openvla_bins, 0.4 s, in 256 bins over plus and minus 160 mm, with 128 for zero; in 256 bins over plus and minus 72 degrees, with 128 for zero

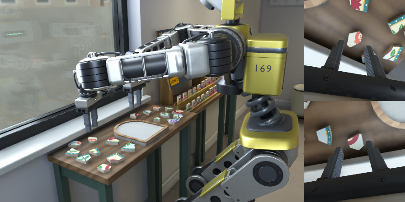R -74 15 1293, 3 95 32, -54 28 -80, 44. L -225 94 1068, 2 95 32, -30 31 -90, 39. Base. Camera 488, -3 -95 -32

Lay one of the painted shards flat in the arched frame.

128 135 131 128 128 128 102 128 128 128 128 128 128 90 128 128 128
